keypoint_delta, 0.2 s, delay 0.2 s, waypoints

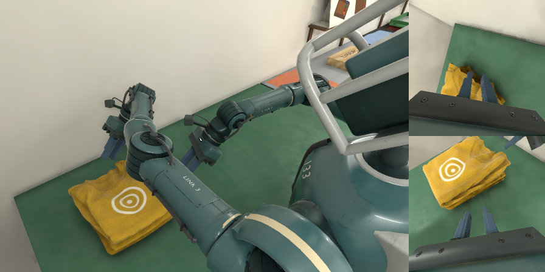R -66 561 566, -64 74 -21, -31 0 95, 26. L -294 554 619, -53 76 -38, 47 63 61, 20. Base. Camera 638, -1 62 79, 100 1 0

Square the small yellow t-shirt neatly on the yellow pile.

R501500500 L502480494510508516506513514 B500500500
